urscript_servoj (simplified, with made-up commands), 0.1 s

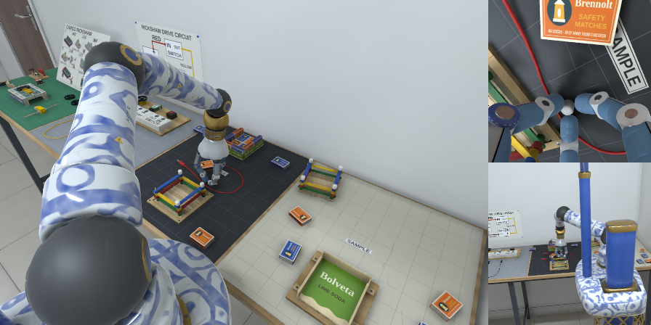R joints -55 70 -43 76 54 65 59, 498 290 18, -18 3 -98, 49 -86 -12, 14, tips 0 -15 147, 13 7 147, -13 7 147. Torso joints 586. Base. Camera 25 -224 614, 62 50 -61, 63 -78 0
servoj([-0.9589, 1.2191, -0.7513, 1.3291, 0.9447, 1.1271, 1.0330])
rq_move(230)
set_thumb([0.000, -0.015, 0.147])
set_index([0.013, 0.007, 0.147])
set_middle([-0.013, 0.007, 0.147])
set_torso([0.586])
set_base([0.000, 0.000, 0.0000])

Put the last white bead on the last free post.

servoj([-1.0042, 1.1978, -0.7662, 1.3980, 0.9574, 1.0271, 1.0189])
set_base([0.000, 0.000, -0.0001])
